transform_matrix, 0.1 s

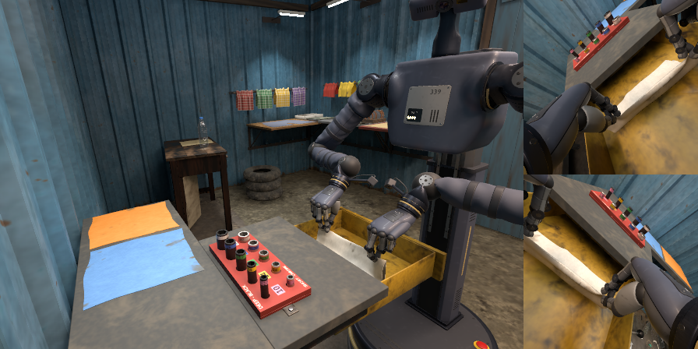R 419 -104 774, 17 1 -98, 97 15 17, 0, tips 15 30 124, 24 43 123, 7 43 124, -10 43 56, -22 42 51. L 408 81 772, 14 -6 -99, -98 16 -15, 0, tips 12 -44 124, 25 -49 125, 6 -57 125, -10 -43 56, -22 -42 51. Base. Camera 974 495 1207, -47 -83 -29, -86 50 -5
right matrix: -0.149 0.974 0.174 0.419 0.989 0.149 0.008 -0.104 -0.018 0.173 -0.985 0.774; gripper: 0.000; thumb: 0.015 0.030 0.124; index: 0.024 0.043 0.123; middle: 0.007 0.043 0.124; ring: -0.010 0.043 0.056; little: -0.022 0.042 0.051
left matrix: -0.170 -0.976 0.138 0.408 -0.985 0.164 -0.055 0.081 0.031 -0.145 -0.989 0.772; gripper: 0.000; thumb: 0.012 -0.044 0.124; index: 0.025 -0.049 0.125; middle: 0.006 -0.057 0.125; ring: -0.010 -0.043 0.056; little: -0.022 -0.042 0.051
base: 0.000 0.000 0.000

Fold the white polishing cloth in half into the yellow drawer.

right matrix: -0.148 0.969 0.198 0.407 0.989 0.150 0.007 -0.104 -0.023 0.196 -0.980 0.763; thumb: 0.017 0.050 0.118; index: 0.020 0.037 0.120; middle: 0.005 0.037 0.120; little: -0.021 0.041 0.051
left matrix: -0.171 -0.970 0.175 0.395 -0.985 0.163 -0.058 0.081 0.027 -0.182 -0.983 0.761; thumb: 0.017 -0.065 0.115; index: 0.020 -0.038 0.120; middle: 0.005 -0.048 0.120; little: -0.021 -0.041 0.051
